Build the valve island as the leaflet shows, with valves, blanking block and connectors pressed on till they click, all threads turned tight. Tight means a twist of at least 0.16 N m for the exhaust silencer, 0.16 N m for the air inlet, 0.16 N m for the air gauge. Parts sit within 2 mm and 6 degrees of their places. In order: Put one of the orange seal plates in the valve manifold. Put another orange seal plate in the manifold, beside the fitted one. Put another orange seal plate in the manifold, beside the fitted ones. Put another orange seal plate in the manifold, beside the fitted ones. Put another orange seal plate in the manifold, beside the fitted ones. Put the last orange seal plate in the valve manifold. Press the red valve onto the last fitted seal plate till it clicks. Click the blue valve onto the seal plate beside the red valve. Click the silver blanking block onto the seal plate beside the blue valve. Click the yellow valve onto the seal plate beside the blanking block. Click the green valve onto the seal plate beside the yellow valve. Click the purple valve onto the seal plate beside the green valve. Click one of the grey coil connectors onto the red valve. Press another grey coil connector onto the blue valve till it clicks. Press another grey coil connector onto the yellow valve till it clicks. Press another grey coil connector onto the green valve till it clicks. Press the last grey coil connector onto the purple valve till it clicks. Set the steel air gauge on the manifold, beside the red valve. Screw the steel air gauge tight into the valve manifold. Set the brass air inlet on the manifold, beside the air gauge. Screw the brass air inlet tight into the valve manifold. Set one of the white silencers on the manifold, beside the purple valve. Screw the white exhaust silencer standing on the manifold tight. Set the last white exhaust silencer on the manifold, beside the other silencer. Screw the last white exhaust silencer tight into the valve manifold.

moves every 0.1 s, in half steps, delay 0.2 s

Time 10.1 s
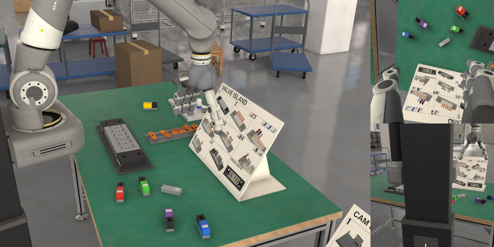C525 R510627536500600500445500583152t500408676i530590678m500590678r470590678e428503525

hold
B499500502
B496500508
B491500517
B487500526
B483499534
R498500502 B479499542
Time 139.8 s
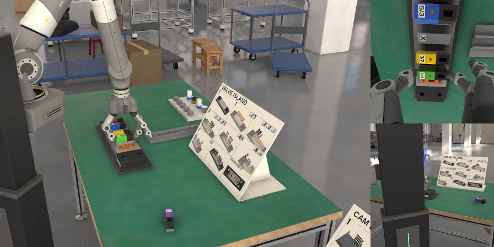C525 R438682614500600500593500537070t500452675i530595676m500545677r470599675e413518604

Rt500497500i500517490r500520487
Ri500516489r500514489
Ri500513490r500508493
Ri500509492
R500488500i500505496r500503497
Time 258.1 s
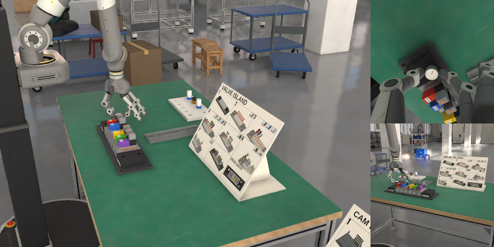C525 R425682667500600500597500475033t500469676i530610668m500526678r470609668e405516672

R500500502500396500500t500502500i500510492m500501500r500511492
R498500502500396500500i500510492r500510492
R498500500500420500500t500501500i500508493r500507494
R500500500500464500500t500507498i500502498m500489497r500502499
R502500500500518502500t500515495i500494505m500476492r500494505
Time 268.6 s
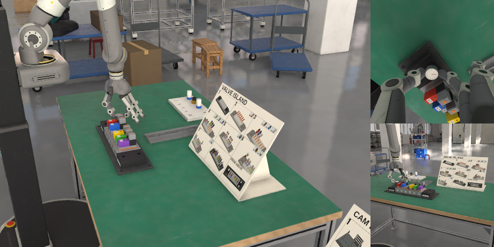C525 R425683667500600501591501459028t500472675i530602674m500524677r470603673e405517672

R500500500500426500500t500497500m500503500
R502500500500394500500t500497500i500505497m500503500
R500500502500386500500i500507496r500501499
R500500502500386500500i500509495m500502500r500502499
R500500500500388500500i500510494r500506496
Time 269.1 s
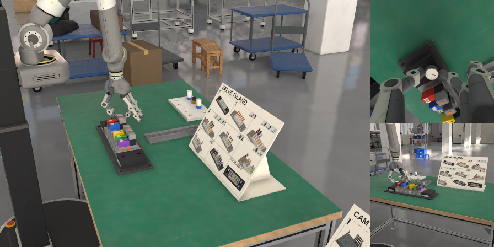C525 R425683667500600500599500489034t500469676i530597677m500527677r470605672e406517671

R498500500500388500500t500501500i500514491m500500501r500512492
R498500500500388500500i500516488r500512491
R498500500500416500500i500517486r500513489
R500500500500462500500t500508498i500511491m500489497r500506495
R500500500500518500500t500503500i500509492m500497500r500508493
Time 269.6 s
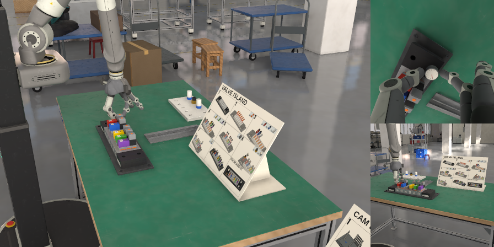C525 R424683668500600500563500578037t500469676i530610669m500529678r470614666e406517666

R502500500498574500500t500506498i500505495m500491497r500505495
R502498500498606500500t500510497i500499500m500484495r500498501
R500500500500614500500t500511496i500495504m500482493r500493505
R500500500500614500500t500511497i500494505m500484495r500493505
R500498498500614500500t500510497i500496503m500486495r500496503
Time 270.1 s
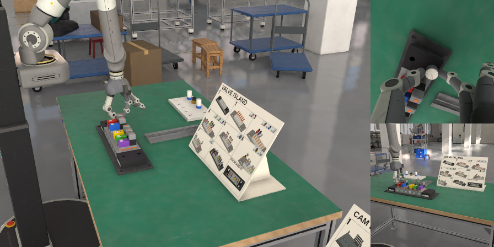C525 R425683667499600499577501564029t500472675i530618663m500524677r470619662e406517668

R500498500500612500500t500509498i500497502m500487496r500499501
R500500500500612500500i500497502m500488496r500501499e497500523
R500498500500586500500t500504499i500499500m500494498r500501499
R500498500500538498500t500500499i500502499m500499500
R500500500500484498500t500499500m500501500r500502499
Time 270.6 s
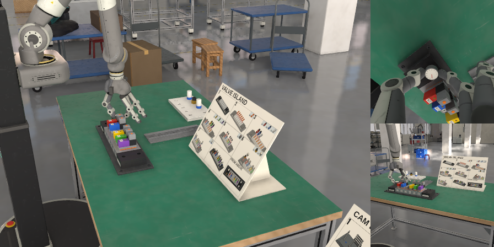C525 R425683667499600500595501470028t500472675i530610669m500523677r470608670e406517673

R500500502500436500500t500497500m500502500
R500500502500410500500t500497500m500503500
R500500500500402500500r500503498
R500500500500402500500t500499500i500502498m500503500r500505497
R500500500500404500500i500507494m500503500r500508494
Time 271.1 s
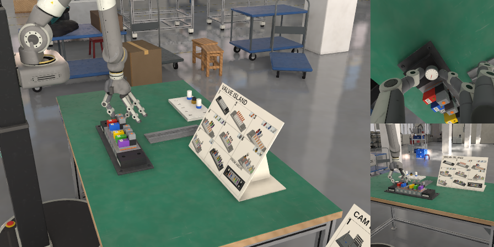C525 R425683667500600500596500473033t500469676i530612668m500526678r470606672e405517672

R500500500500404502500i500510492
R498500502500404502500i500510492r500509493
R498500500500404500500r500511491
R498500500500404500500i500504497r500510492
R500500500500428500500t500508500m500495500r500507494
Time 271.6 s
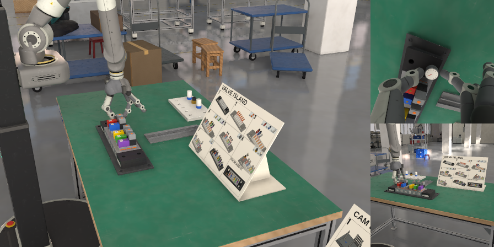C525 R425683668499600500572501570039t500468676i530621661m500530678r470614665e406517667

R500500500500468500500t500509500i500501499
Rt500504500
Rt500498500m500495500
Rt500505498m500492498r500501499
Rt500516495i500499501m500479492r500498501
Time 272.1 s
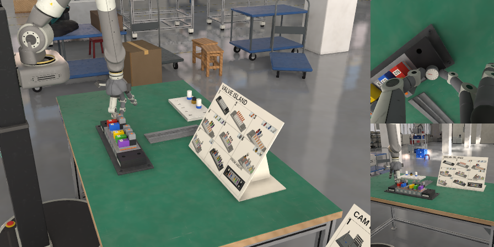C525 R424683667500600499526501596031t500472676i530623659m500526678r470623659e406517665

Rt500526490i500495504m500467485r500495504
Rt500527489i500492507m500465483r500492506
R500498500500506500500t500527489i500491507m500464483r500494505
R500498500500538500500i500492506r500496503
R502498500500572500500i500492505r500498501
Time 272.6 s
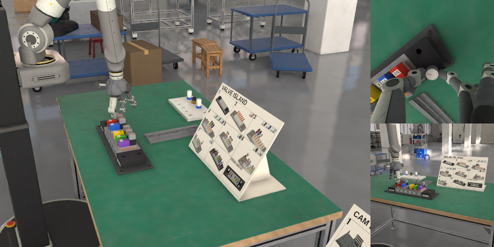C525 R424683668499600499527501596027t500473676i530619662m500524677r470616665e406517666

R502498500500586500500
R502498500500588500500i500495503r500498501
R502498500500588500500i500493504r500496503
R502498500498586500500r500495503
R502498500498578500500r500497502
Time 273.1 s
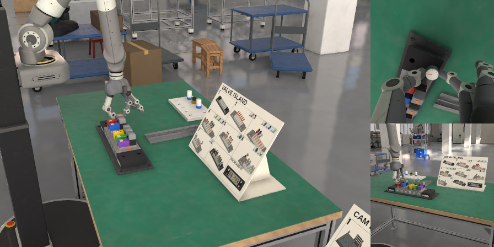C525 R424683667499600500579501562027t500474675i530607671m500524677r470608670e406517667

R502498500500570500500i500496502r500500499
R502498498500566500500r500499500
R502498498500564500500
R502498500500566500500i500498501r500495503e498500519
R502498498500562500500
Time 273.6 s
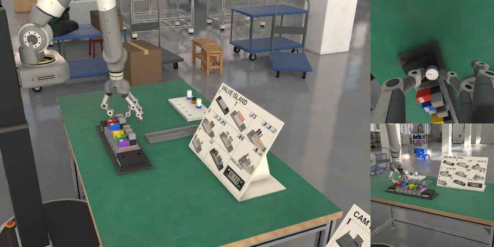C525 R424683667499600500600501492027t500473675i530599675m500524677r470604672e406517670

R502498500500538500500
hold
R502498500500502500500
hold
hold
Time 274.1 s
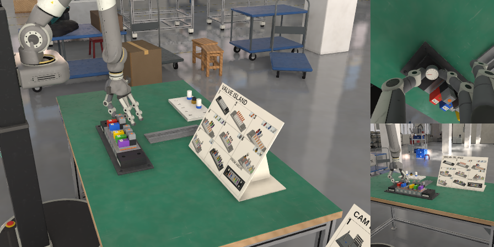C525 R424683667499600501588501452027t500474675i530598675m500523677r470599675e406517673

Rt500513496m500481493
R502498500500502500500t500499500m500499500
Rt500499500m500501500
Rt500498500m500503500
Rt500498500m500504500
hold
Rt500498499
hold
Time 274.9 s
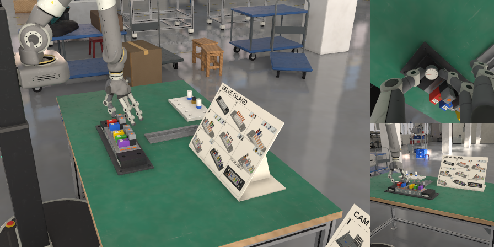C525 R425683667500600501587501451033t500470676i530598676m500526678r470599675e405517673

hold
Ri500512493m500501500r500511493
Rt500500501i500516490r500515491
R498502500i500516490m500501500r500515490
Ri500516489m500501500r500513490
Ri500512491r500506495
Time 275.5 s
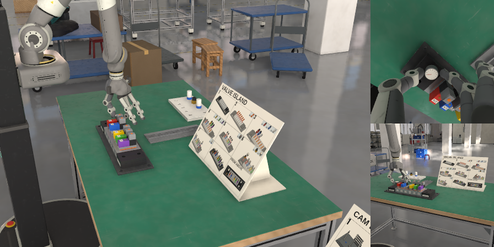C525 R425683667500600501587501451038t500468675i530609669m500529678r470611668e405517673

Ri500508493
hold
R500488500i500502498r500505496
R500470500i500505496r500505496
R506462507500492500500t500502499i500504496m500497499r500508493
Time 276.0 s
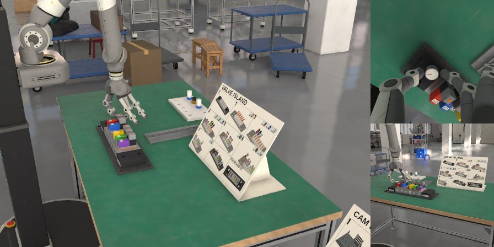C525 R424683667499600501587501451038t500468676i530620661m500530678r470616664e406517673

R516468519498480500500t500507498i500500499m500490497r500503497
R534478534498466500500t500503499i500501499m500497499r500504497
R549486547500450500500t500507498i500496503m500491498r500500499
R558490553500438500500t500498501i500502499m500504502r500504496
R563494556500430500500
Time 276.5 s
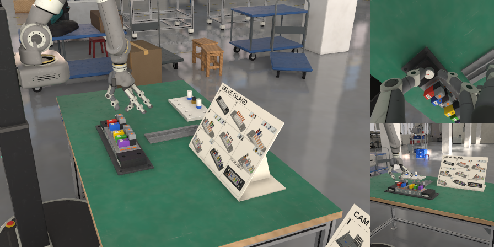C525 R430675673500600500595500470029t500472675i530624658m500524676r470622660e397513681

R567498557500426500500
R569500555500426500500
R570500551500426500500
R570502551500426500500
R570502551502428500500
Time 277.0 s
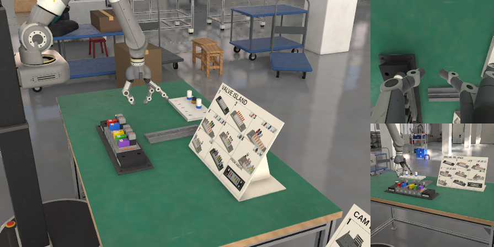C525 R446673687499600500595501531033t500471676i530624658m500527678r470625657e401517686

R570502553502428500500
R570502553502426498500
R568502553502426498500
R568502553502428500500
R568502551500428500500e536540505
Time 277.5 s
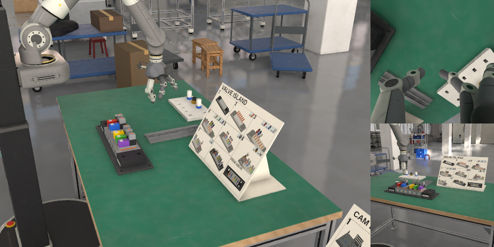C525 R467674703499600499544501590034t500470676i530624658m500527678r470625657e411525687

R568504553500426498500e534542507
R569504555502426498500e537546502
R568504553502428500500e537550502
R568504551502428500500
R568504553502426498500
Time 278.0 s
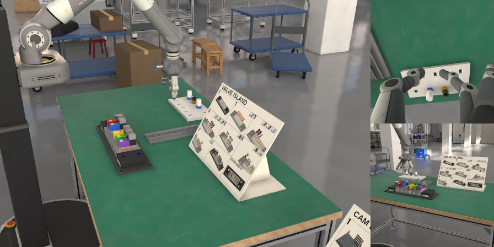C525 R484675716500600499481501598034t500470676i530624658m500527678r470625657e421536688

R568500551502428498500
R563498548502434498500
R556500541500442500500
R546504533500454500500
R534508526502464498500
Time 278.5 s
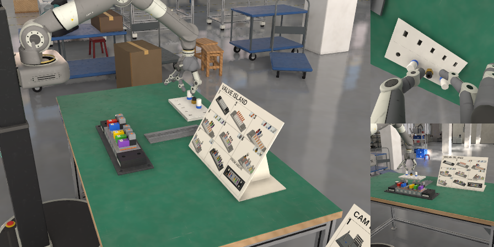C525 R503675730500600499423500564034t500470676i530624658m500527678r470625657e431553689

R522514516502476498500
R509522506
R504520501
R500510500
hold
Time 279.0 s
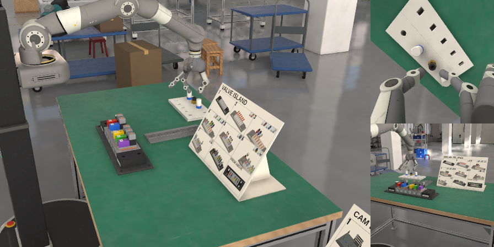C525 R511679736500600499408500539034t500470676i530624658m500527678r470625657e435565692

hold
hold
hold
R500510500500498500500
R498522502
R498528502
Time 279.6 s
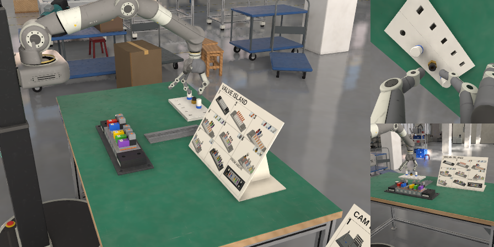C525 R511680736500600500408500539034t500470676i530624658m500527678r470625657e435566692

R500528500t500504500m500496500
R500524500t500507500m500493500
R500518500t500507498i500499500m500488497r500498502
Rt500502500i500501499m500498500r500501500
Rt500504500m500496500
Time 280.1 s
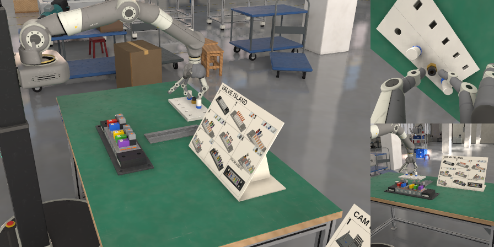C525 R511686737500600499408500538030t500472676i530624658m500526678r470625657e436571693

R500500500t500506498i500502498m500490497r500498501
Rt500518493i500499501m500473488r500495504
Rt500527487i500494505m500460477r500493506
Ri500492506r500493505
R500496500t500526488i500491506r500494504
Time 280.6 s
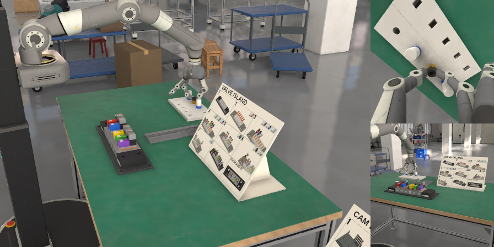C525 R511688737500600500408500538016t500478675i530621661m500518677r470620661e436571693

R500480498i500492506m500462479r500496503
R495466497i500492505r500499500
R483462487t500525489i500492505r500501499
R471470478i500496502
R466478474i500496502r500495503
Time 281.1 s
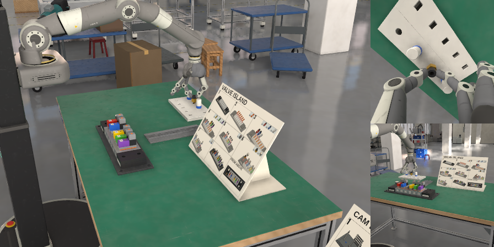C525 R511685737500600500408501538015t500479674i530611668m500517677r470607671e435568693

R469486480i500495502
R481492488500500502500
Ri500495502r500497502
Rt500524489i500495502
hold
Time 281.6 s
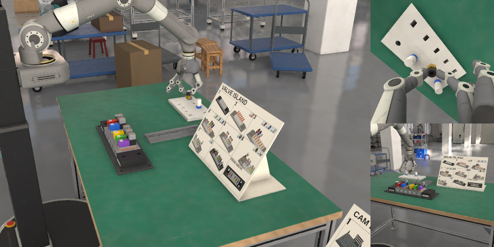C525 R503679731501600500408501538015t500479674i530600674m500517677r470603673e432556688

Rr500500499
hold
Rr500500499 B496500500
Rr500496502 B483500500
Rr500494503 B469500500
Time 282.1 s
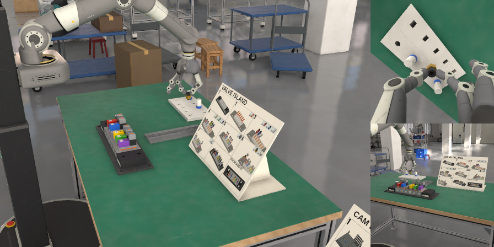C525 R503679731500600500408500538015t500479674i530595676m500517677r470601674e433556688

B460500499
B462500499
B473500499
B488500500
hold
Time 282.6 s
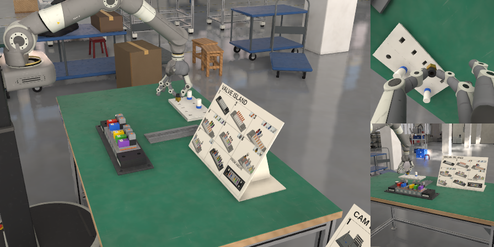C525 R489678723500600500408500538015t500479674i530595676m500517677r470596676e419556680

hold
hold
hold
hold
R498498498
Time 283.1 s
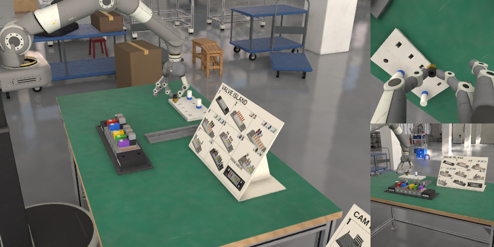C525 R487679722500600500408500538015t500479674i530595676m500517677r470596676e416556679

R488488490
R473476479
R449474464
R428480448
R413480437500498502500
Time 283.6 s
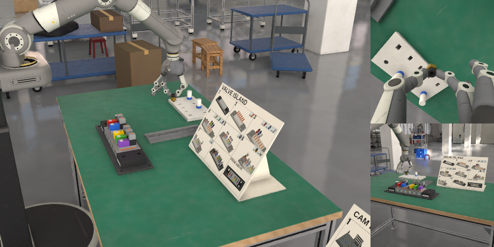C525 R484676720500600500407500538015t500479674i530595676m500517677r470596676e414551677

R404478430
R399478427
R399480427
R399480429498498502500
R399482429
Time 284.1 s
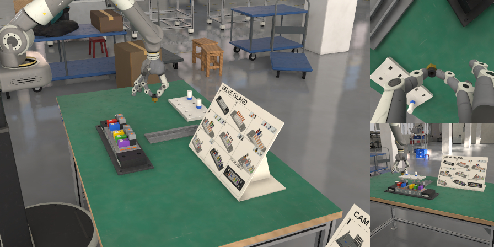C525 R460671703500600500407500537015t500479674i530595676m500517677r470596676e402530665

R399484427
R401486427500500502500
R401492427500498502500
R404500424
R417514427
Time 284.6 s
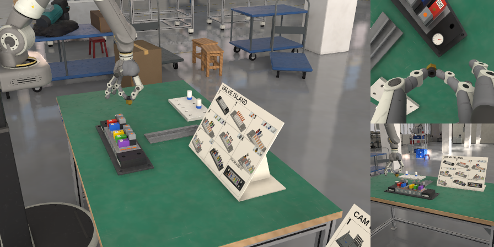C525 R434666685501600500407501536015t500479674i530595676m500517677r470596676e385514655

R435528434
R459540449
R479546468
R490540484
R497528495
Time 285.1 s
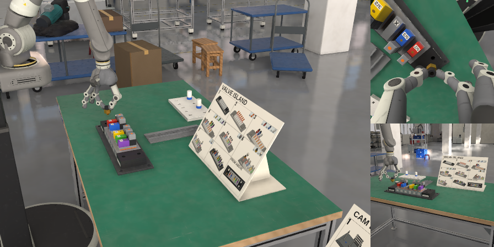C525 R411671664500600501406500535015t500479674i530595676m500517677r470596676e379510649

R500514500
hold
hold
hold
hold
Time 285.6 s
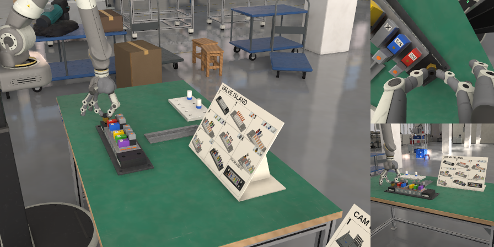C525 R410678662500600500406500535015t500479674i530595676m500517677r470596676e386514651

R500500500500504500500
R500500500500514500500
R498504500500516500500
R498508500
R500510500
R502510500
